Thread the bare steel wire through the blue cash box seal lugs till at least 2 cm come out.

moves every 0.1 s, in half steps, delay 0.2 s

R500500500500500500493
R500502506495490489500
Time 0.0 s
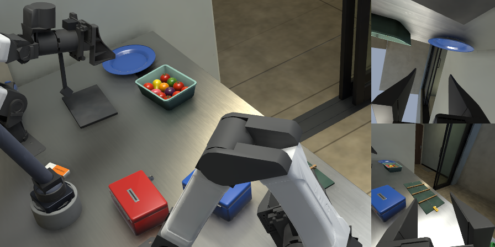C538 R522702456512516598593463495075 L419705590575528561435510575075

R498502515491476473494
R498504525483456451500
R499510533475438436493
R498514538472428425500
R496514538475424422493
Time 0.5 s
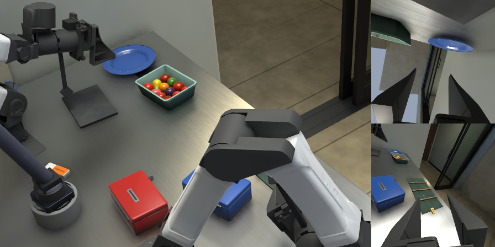C538 R521703460493525597576438522055 L419705590575528561435510575075

R498512538481422420500
R500510537484420417493
R502508539488420416500
R506510538493420417493
R510512539495416417500
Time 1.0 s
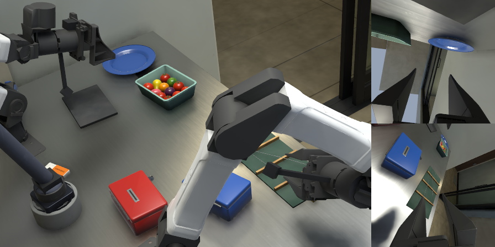C538 R520707470460554574496418558041 L419705590575528561435510575075

R512512538497414418494
R513510540499414419500
R515510542502412421493
R518508543504410420500
R518508543504410422493
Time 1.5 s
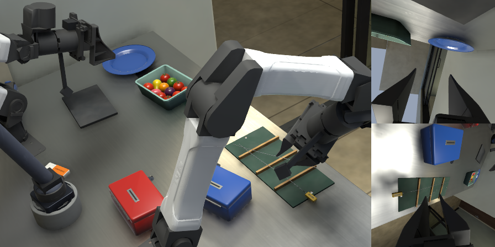C538 R520712479461582542418448524021 L419705590575528561435510575075

R511512543503410425500
R507516542500410428500
R509518541498410430500
R513518540500410430500
R514524536500418436500
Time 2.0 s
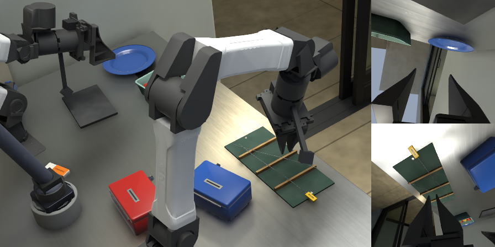C538 R523716489491596525412504453014 L419705590575528561435510575075

R512532530499436449500
R512532522500456463500
R507524513501472473500
R504512507502484483500
hold
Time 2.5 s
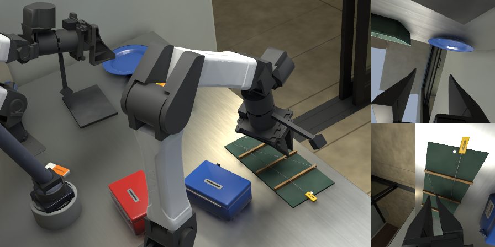C538 R526724495515595526451530418014 L419705590575528561435510575075

R502496501501496496500
hold
hold
R499506502497496497500
R499522502493494498500
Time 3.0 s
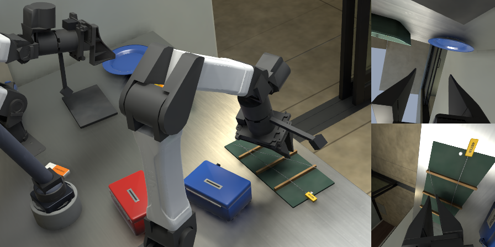C538 R526725496517595527455531417014 L419705590575528561435510575075

R499534502491494498500
R499540502
R499534502
R501526502
R500518500
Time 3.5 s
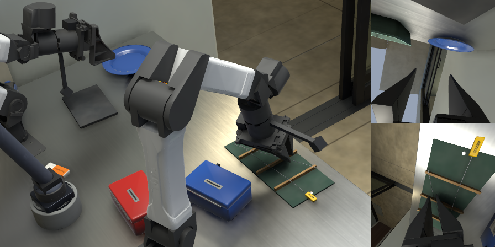C538 R526730497517596524457529415014 L419705590575528561435510575075

hold
R499510498
R499510498498498499486
hold
hold
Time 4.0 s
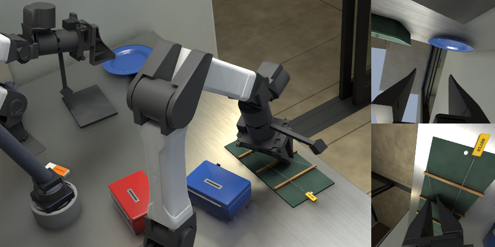C538 R526731497517595525457529415010 L419705590575528561435510575075

hold
R499508498
R499500498
R499488498
R498472499
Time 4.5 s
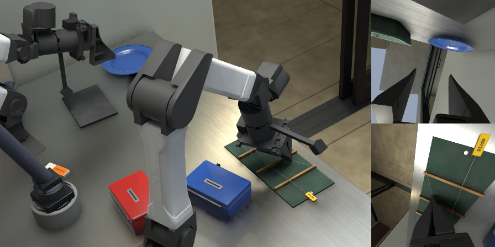C538 R526731497517595525457530415000 L419705590575528561435510575075

R494452502
R498448507501498496500
R502460508
hold
hold
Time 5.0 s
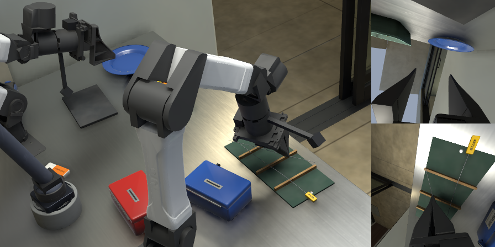C538 R525726497516596523457528414000 L419705590575528561435510575075

hold
hold
R499484502
R477482508496502499500
R452478513493506504500
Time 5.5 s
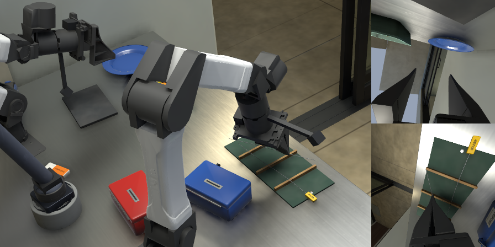C538 R524726497516596523458528414000 L419705590575528561435510575075

R423476520490508509500
R407476523488510509500
R396478523486512510500
R394486522483514513500
R393498518481514513500
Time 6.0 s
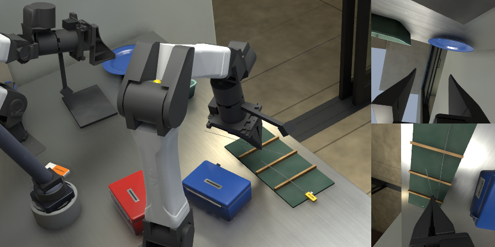C538 R505722501509599515451517415000 L419705590575528561435510575075

R391504518481512513500
R387506518481512513500
R389506519483512515500
R412506511487510512500
R438506502488508509500
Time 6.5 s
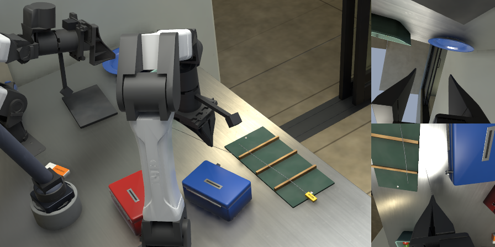C538 R479722506499600500442499419000 L419705590575528561435510575075

R470506489491504506500
R497506482
R505506480
R506504478
hold
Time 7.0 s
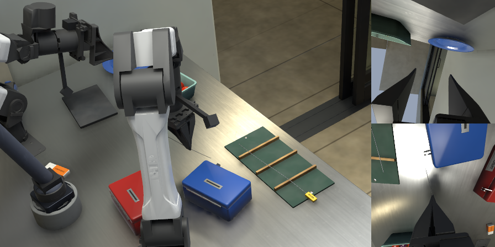C538 R473724504495600494439493421000 L419705590575528561435510575075

hold
hold
R503496497
R507496494
R506496492
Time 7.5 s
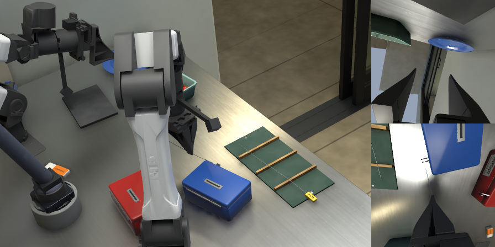C538 R474724502495600493439492421000 L419705590575528561435510575075

R504498493503500503500
R503498495
hold
hold
hold
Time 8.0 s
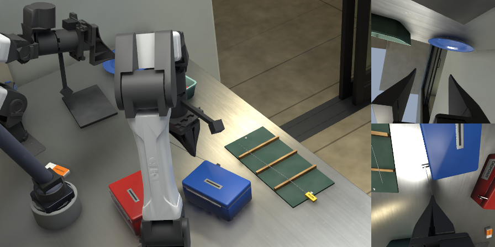C538 R475724501495600493438491422000 L419705590575528561435510575075

R502498499502504501500
R506498498502506501500
R508498498502508501500
R510498497502510501500
R512498497502512501500
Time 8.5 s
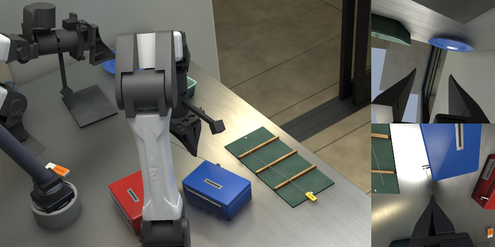C538 R476724500495600493437491423000 L419705590575528561435510575075

R512498497502512501500
R508496498
hold
hold
R507496496504500501500
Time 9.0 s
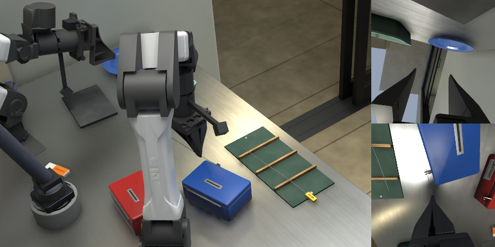C538 R478724500494600493432491427000 L419705590575528561435510575075

R514496490504498499500
R518496483502496499500
R518496481
R518496481502496499500
R514496484
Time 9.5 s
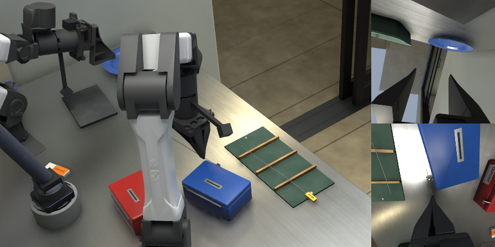C538 R482724497495600493434491426000 L419705590575528561435510575075

R510496491
hold
hold
R506498498504500499510
R506498498504500499508
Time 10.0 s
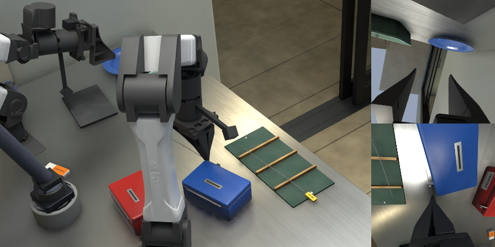C538 R483724495494600493434491425000 L419705590575528561435510575075

hold
hold
R502494501
R496482509504498499500
R492462523508498498500
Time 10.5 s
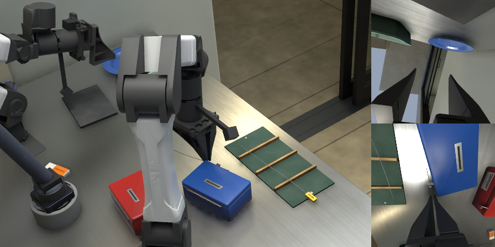C538 R483724495494600493434491425006 L419705590575528561435510575075

R485434537517500493500
R479412547529500492529
R476400543535500491500
R481402536535500491540
R486422524530500490540
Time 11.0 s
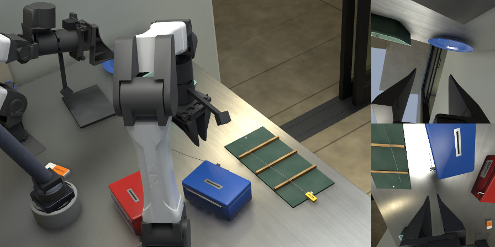C538 R479710503498600508435504424035 L419705590575528561435510575075

R493444512523502492500
R496464507515502494500
R500478506
hold
hold
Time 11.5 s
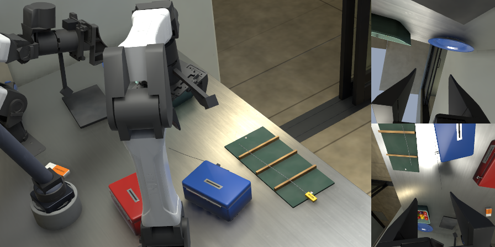C538 R477701505502598521435517426075 L419705590575528561435510575075

hold
hold
hold
hold
hold
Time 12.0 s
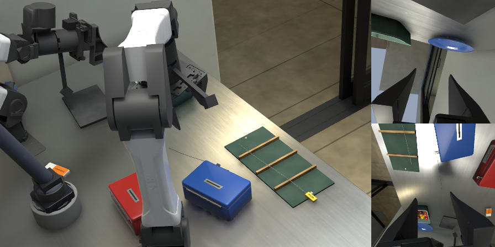C538 R477701505502598521435517426075 L419705590575528561435510575075

hold
hold
hold
hold
hold
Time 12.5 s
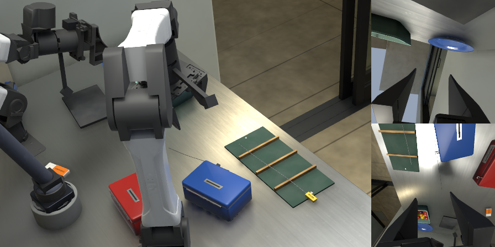C538 R477701506502598521435517426075 L419705590575528561435510575075

hold
hold
hold
hold
hold
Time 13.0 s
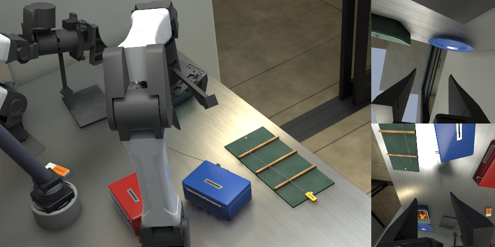C538 R477701506502598521435517426075 L419705590575528561435510575075

done
